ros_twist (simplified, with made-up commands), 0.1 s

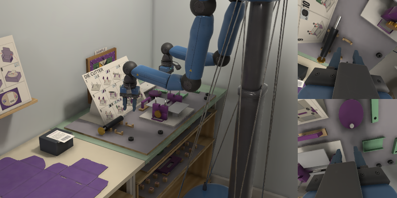R 449 -157 124, 0 0 -100, 0 -100 0, 38. L 442 250 127, 5 -4 -100, -94 -34 -3, 38. Base. Camera -625 1845 1001, 47 -79 -39, -86 -52 1

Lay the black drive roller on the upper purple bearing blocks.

right_twist: {linear: {x: 0.000, y: 0.000, z: 0.000}, angular: {x: 0.00, y: 0.00, z: 0.00}}
right_gripper: {position: 0.038}
left_twist: {linear: {x: 0.159, y: 0.112, z: -0.065}, angular: {x: 0.09, y: 0.10, z: -0.75}}
left_gripper: {position: 0.038}
cmd_vel: {linear: {x: 0.000, y: 0.000}, angular: {z: 0.00}}
